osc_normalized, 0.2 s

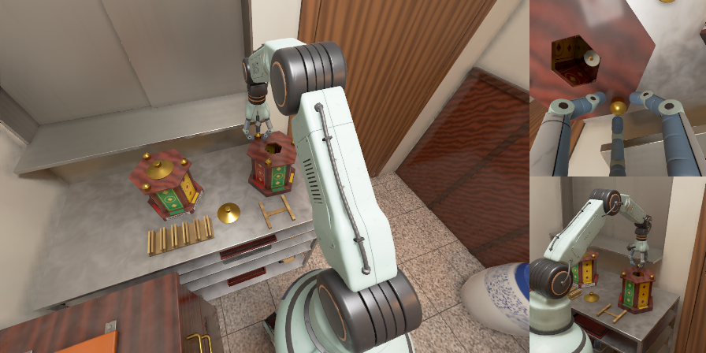R 586 -177 208, 0 0 -100, 88 48 0, 40, tips 0 -28 147, 24 14 147, -24 14 147. Base. Head -34 51. Camera 32 168 756, 52 -35 -78, -56 -83 0

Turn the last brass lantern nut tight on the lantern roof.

[0.000, 0.000, 0.000, 0.000, -0.006, 0.711, 0.45, 0.000, 0.000, 0.000, 0.000, 0.000, 0.000, 0.000, 0.000, 0.000, 0.000, 0.000, 0.000, 0.000, 0.000]
